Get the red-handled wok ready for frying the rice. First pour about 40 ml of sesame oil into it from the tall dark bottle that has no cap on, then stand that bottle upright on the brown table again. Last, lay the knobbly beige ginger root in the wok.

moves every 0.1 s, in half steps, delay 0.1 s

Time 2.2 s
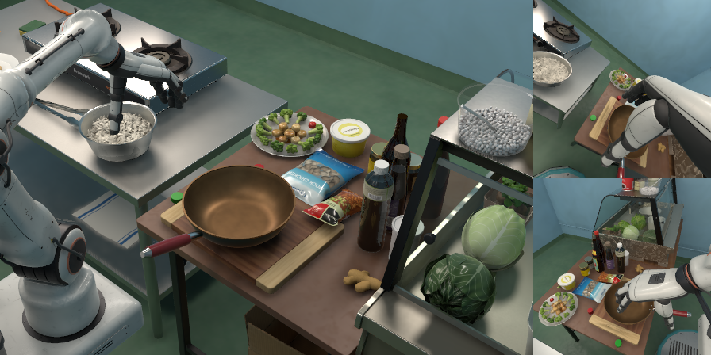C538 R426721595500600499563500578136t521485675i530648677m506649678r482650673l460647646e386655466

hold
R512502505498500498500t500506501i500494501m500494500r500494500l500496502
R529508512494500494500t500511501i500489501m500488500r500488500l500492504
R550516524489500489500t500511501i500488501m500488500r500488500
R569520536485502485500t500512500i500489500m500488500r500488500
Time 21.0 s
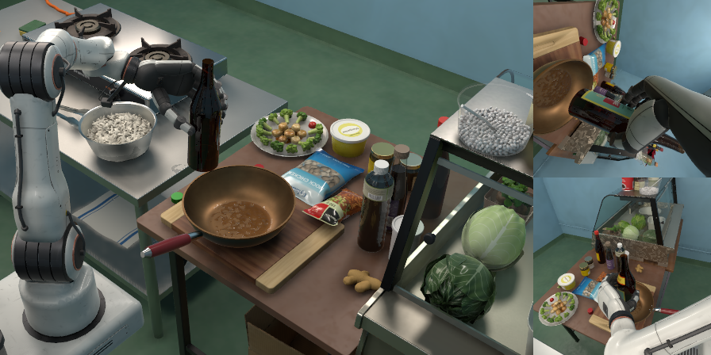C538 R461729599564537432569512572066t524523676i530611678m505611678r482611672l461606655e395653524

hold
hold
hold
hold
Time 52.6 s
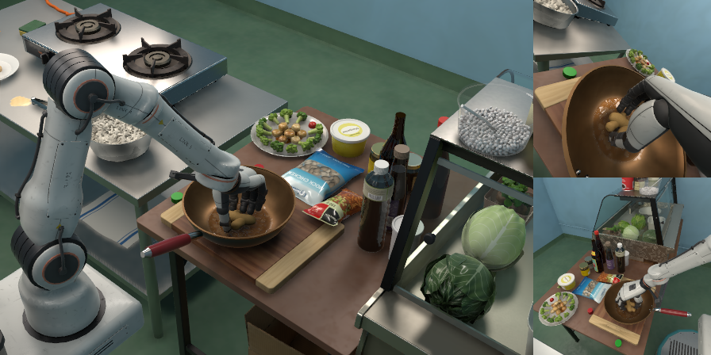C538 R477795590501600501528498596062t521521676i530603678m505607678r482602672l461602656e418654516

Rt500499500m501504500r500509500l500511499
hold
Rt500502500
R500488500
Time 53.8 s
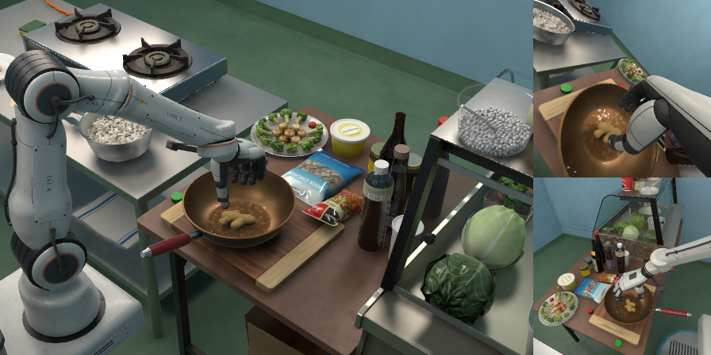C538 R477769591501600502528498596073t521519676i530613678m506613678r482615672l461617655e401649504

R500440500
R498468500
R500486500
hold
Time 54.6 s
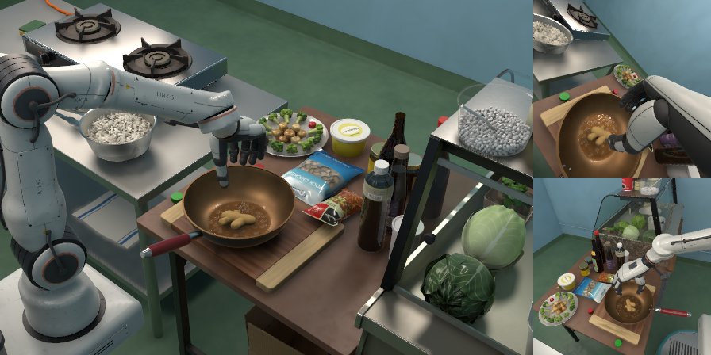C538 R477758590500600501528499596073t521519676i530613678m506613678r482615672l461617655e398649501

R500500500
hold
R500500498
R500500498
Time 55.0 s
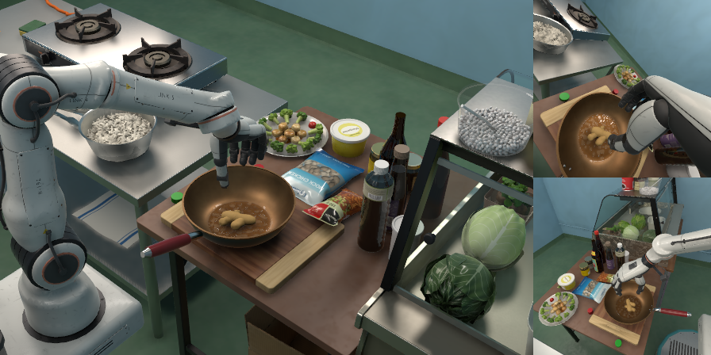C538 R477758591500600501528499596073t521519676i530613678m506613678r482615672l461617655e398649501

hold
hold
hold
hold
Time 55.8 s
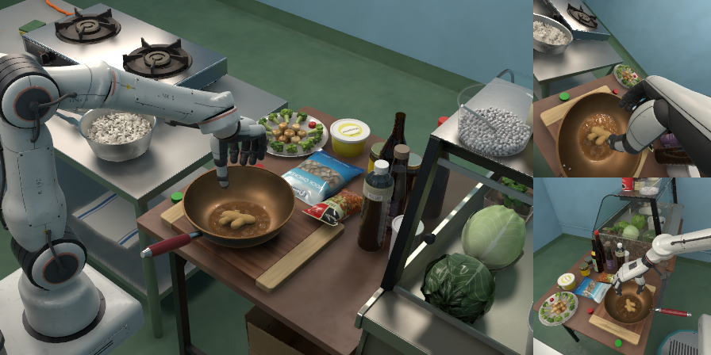C538 R477758591500600501528499596073t521519676i530613678m506613678r482615672l461617655e398649501

hold
hold
hold
hold
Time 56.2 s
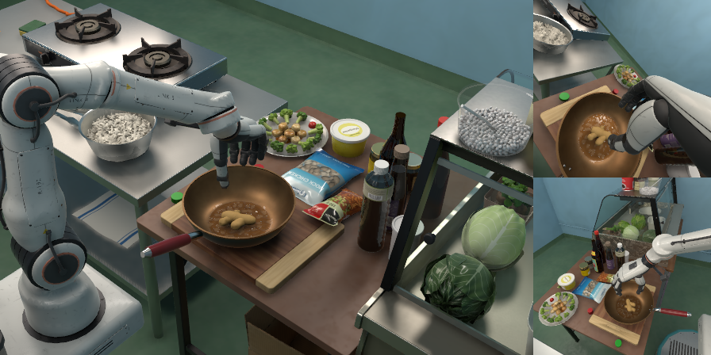C538 R477758591500600501528499596073t521519676i530613678m506613678r482615672l461617655e398649501

hold
hold
hold
hold
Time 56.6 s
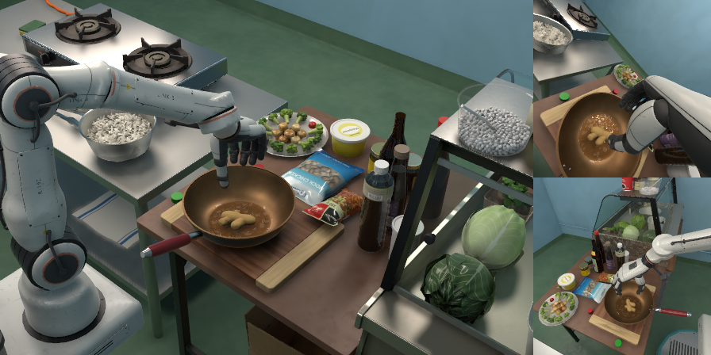C538 R477758591500600501528499596073t521519676i530613678m506613678r482615672l461617655e398649501

hold
hold
hold
hold
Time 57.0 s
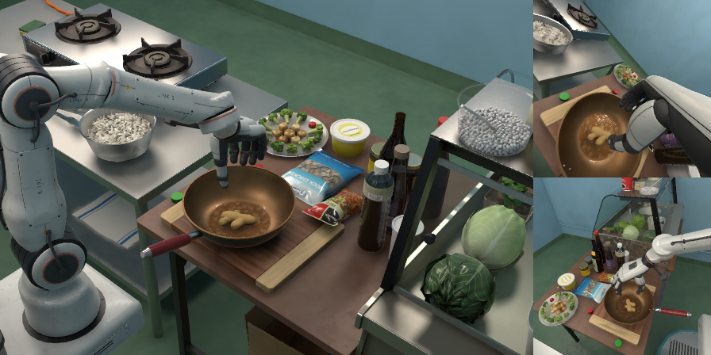C538 R477758591500600501528499596073t521519676i530613678m506613678r482615672l461617655e398649501

hold
hold
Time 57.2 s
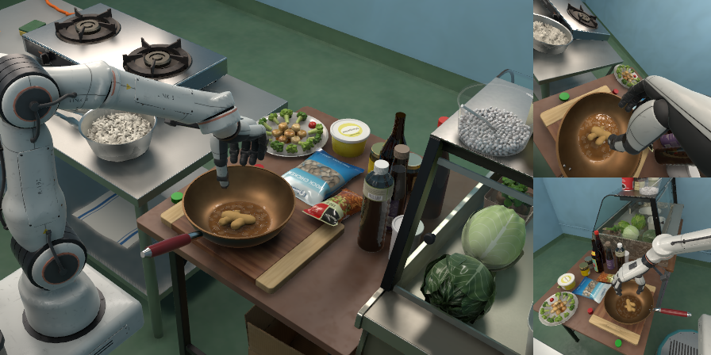C538 R477758591500600501528499596073t521519676i530613678m506613678r482615672l461617655e398649501

hold
hold
hold
hold
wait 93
done
